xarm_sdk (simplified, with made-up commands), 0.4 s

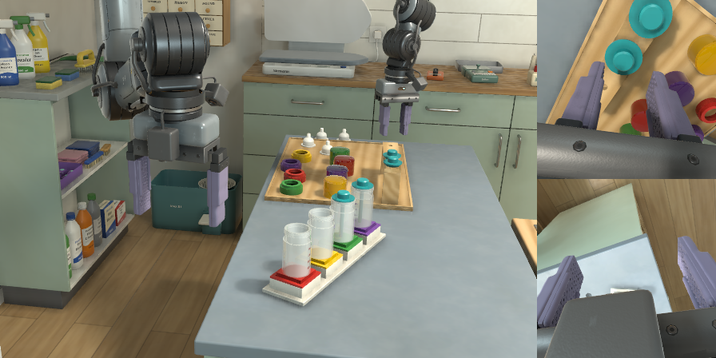R 369 -436 282, 0 0 -100, -94 -35 0, 94. L 215 433 173, 0 0 -100, -63 -78 0, 42. Base. Camera 931 -964 605, -58 74 -35, 78 63 2
right.set_servo_cartesian([369.1, -435.9, 281.5, 179.8, 0.1, -69.8])
right.set_gripper_position(850)
left.set_servo_cartesian([215.5, 433.1, 173.3, 179.9, 0.0, -39.0])
left.set_gripper_position(378)
base.move(0.0, 0.0, 0.0)

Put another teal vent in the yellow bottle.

right.set_servo_cartesian([369.2, -436.2, 281.8, 179.8, 0.1, -69.8])
left.set_servo_cartesian([214.7, 436.5, 172.1, 180.0, 0.0, -39.0])
base.move(-0.2, 0.1, 0.0)
